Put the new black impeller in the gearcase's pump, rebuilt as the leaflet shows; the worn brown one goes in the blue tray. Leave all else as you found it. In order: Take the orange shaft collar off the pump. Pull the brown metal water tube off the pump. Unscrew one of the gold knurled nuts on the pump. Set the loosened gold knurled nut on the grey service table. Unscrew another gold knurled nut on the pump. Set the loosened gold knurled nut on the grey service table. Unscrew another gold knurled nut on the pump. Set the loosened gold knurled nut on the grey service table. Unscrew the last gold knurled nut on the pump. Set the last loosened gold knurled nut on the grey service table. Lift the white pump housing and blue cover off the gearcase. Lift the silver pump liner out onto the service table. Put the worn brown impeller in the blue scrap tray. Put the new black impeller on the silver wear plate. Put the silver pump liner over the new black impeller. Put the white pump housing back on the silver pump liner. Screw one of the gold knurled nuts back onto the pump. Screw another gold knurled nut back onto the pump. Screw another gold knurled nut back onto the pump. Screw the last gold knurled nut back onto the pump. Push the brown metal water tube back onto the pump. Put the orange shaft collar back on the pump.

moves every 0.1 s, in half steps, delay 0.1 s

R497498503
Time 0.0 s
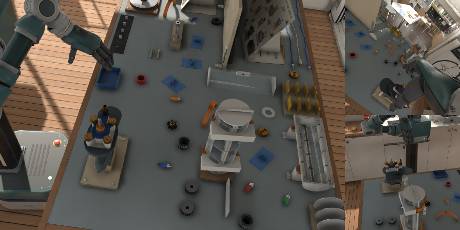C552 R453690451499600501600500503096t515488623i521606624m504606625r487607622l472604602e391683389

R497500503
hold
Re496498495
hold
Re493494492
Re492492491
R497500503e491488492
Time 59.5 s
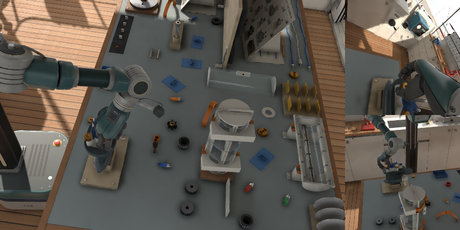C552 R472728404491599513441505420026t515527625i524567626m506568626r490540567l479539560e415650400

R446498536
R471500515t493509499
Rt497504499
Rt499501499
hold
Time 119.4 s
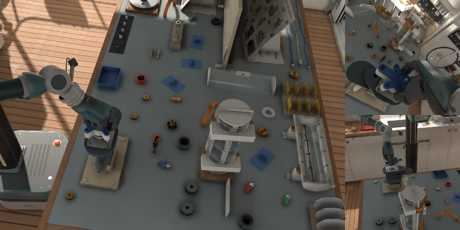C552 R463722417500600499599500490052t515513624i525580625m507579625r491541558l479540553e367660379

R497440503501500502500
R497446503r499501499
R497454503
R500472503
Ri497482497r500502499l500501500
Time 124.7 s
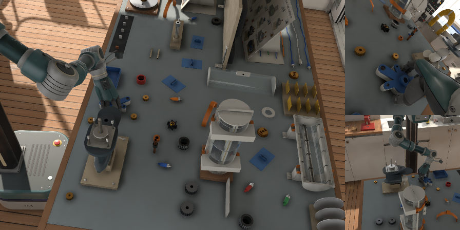C552 R462782484502600500553499415065t515507624i523587625m506587625r490541564l479539558e431696435

R499426498499502498500r500499501
R498416494500504500500e517440480
R497408476500510500500e512432468
R499404456500518500500e503426458
R498404446501522502500e495424451
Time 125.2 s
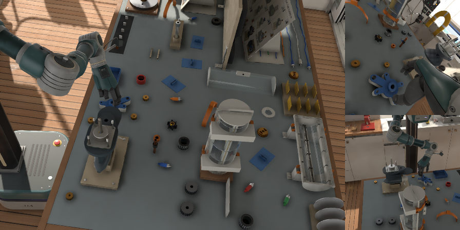C552 R462762481503600500550499413065t515507624i523587625m506586625r490540566l479539560e434683429

R498404443500522503500e492418454
R498404443498520501500e490404461
R500404445498522501500e484402461
R498404443500522503500
R498404443500522503500e467416462
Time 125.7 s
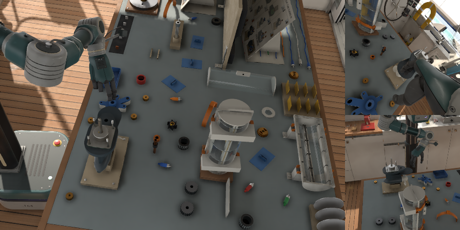C552 R463736466502600500532499405065t515507624i523587625m506586625r490540566l479539560e431660417

R497404442500522500500e463410466
R497406442500522500500e456426464
R497418429500522503500e449436462
R499434416500524503500e444458456
R498454403500524500500
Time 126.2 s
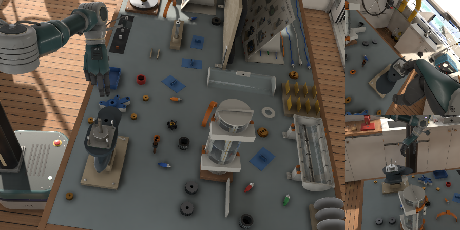C552 R462712449501600500513500401065t515507624i523587625m506586625r490540566l479539560e420639406

R497476396498522501500
R496490392498522501500
R497504399500520500500
R497534436500512500500
R499566474497504500500
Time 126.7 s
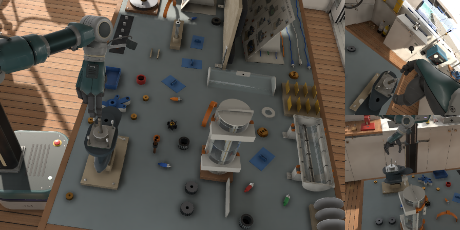C552 R463706420500600501492501400065t515507624i523587625m506586625r490540566l479539560e404641393

R500578497
R500574503
R497568503
R496564501
R496552501
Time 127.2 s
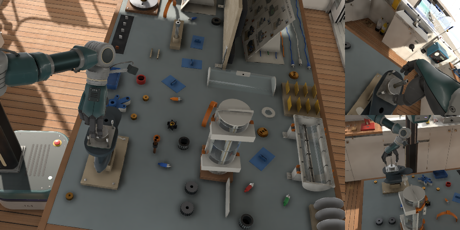C552 R463725417500600500490500401065t515507624i523587625m506586625r490540566l479539560e406648393

R498536501
R497518503
hold
R497498503
hold
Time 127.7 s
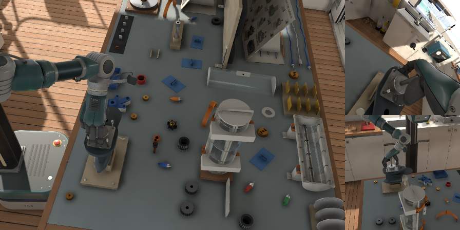C552 R463734417500600500490500401065t515507624i523587625m506586625r490540566l479539560e408651394

hold
R497500505
R495502507
R495502507
hold
hold
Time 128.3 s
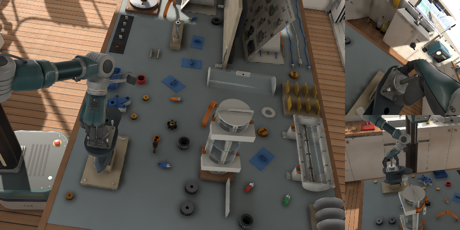C552 R462734417500600500490500401065t515507624i523587625m506586625r490540566l479539560e409651394

hold
Rt500506500i500495500m500495500
hold
Ri500495500m500495500
Rt500504500i500495500m500495500
Rt500504500i500495500m500495500
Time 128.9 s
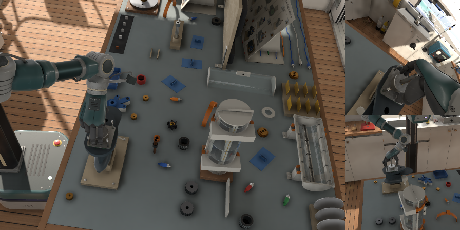C552 R462734417500600500490500401054t515513624i523581625m506581625r490540566l479539560e409651394

Rt500504500i500495500m500495500
Rt500504500i500495500m500495500
Rt500504500i500495500m500495500
Rt500503500i500498500m500498500
Rt501513498i500495499m500495498r500500498l500501498
Rt502522496i499491498m500491497r500500497l501500497
Rt502525495i499489498m500489497r500500497l501500497
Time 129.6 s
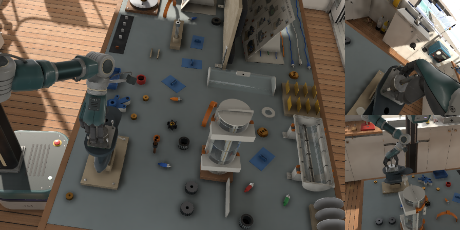C552 R462734417500600500490500401044t515516624i524575626m506575626r490540566l479539559e409651394

R497492503t502525494i499487497m500488496r500500497l501500497
R497478503m499487496r500500497
R497458503r500500497l500500498
R497438503r500500497l500500498
R497428503
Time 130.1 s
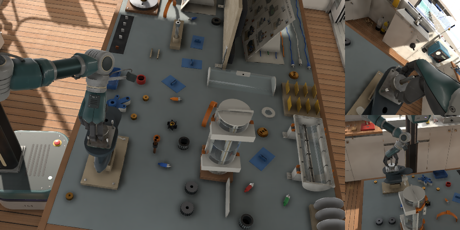C552 R462730417500600500490500401042t515518624i524575625m506574625r490540561l479539555e407650393

R497424503m500488497r500501497l500501498e486474496
R498428504e486474496
R498436504500502500500e490482498
R497454503t501525494r499501499l500501499e493490498
R498478501500500500500e496494498
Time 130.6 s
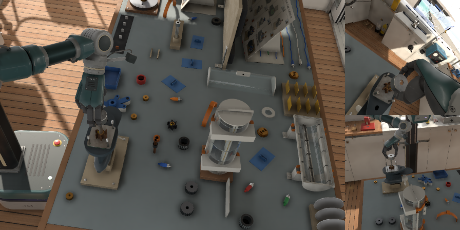C552 R462711418500600500489500401042t515518624i524574625m506574625r490541557l479540552e403644392

hold
Rr500502499l500501499
hold
R502492511500498500500
R514484528500496500500
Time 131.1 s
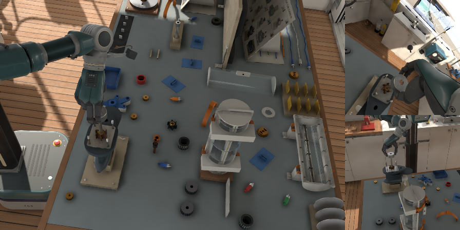C552 R462709417500600500490500401042t515518624i524574625m506574625r490543556l478542551e403643392

R530490550499492498500
R547514573499486498500
R556532586500484500500
R559538589500484500500
R558540588500482500500e569506570
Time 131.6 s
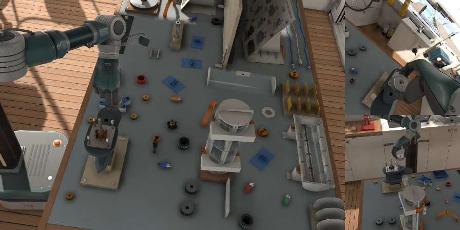C552 R474712434500600500500500400042t515518624i524574625m506574625r490543556l478542551e416641402

R553540586499482498500
R550548581500482497500
R547562576502482499500
R541578562500482500500
R533590551499482498500
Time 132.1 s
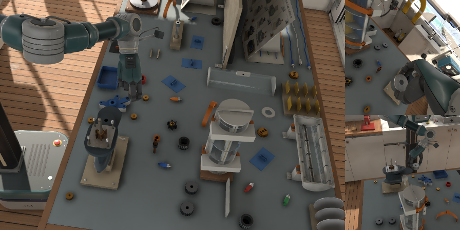C552 R488727456499600500517500401042t515518624i524574625m506574625r490543556l478542551e433647421

R527596543500482497500
R524600537500482497500
R522600534499482498500
R522600534499484498500
R520602533502484499500
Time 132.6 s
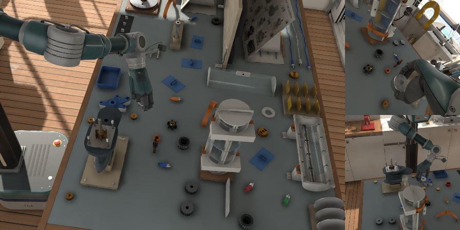C552 R495754467499600500532500405042t515518624i524574625m506574625r490543556l478542551e440662436

R519602528502484499500
R514590519499488498500
R505570509
R498548501
R499532498
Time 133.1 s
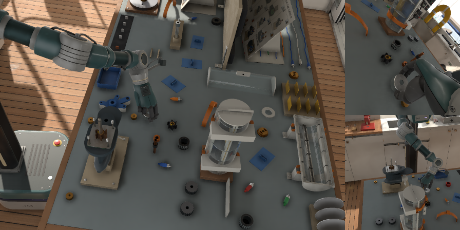C552 R499778473499600500541500409042t515518624i524574625m506574625r490543556l478542551e441679449

R499518498
hold
R498498501
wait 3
Rt502519496i498490498m500491497
Rt501507499i499497499m500497499
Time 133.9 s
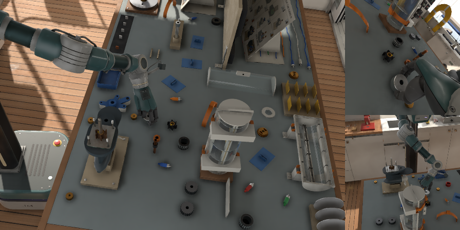C552 R499782473500600500541500409042t515518624i524574625m506574625r490543556l478542551e440683451

Rt500499500i500501500m500501500
Ri501501500m500501500
Rt500499500i501502500m500502500
Rt500498500i500502500m500502500
Rt500495500i500505500m500506500r500499501l500499501
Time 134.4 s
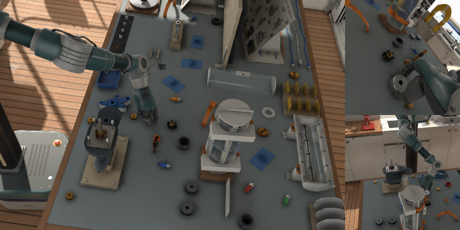C552 R499782473500600500541500409046t515515624i524577625m506576625r490543556l478542551e440683451

Rt500495500i500505500m500506500r500499502l500500503
Ri500504500r500498506l500499504
Rt500499500r500499504l501498506
hold
Rr500498503l500500502
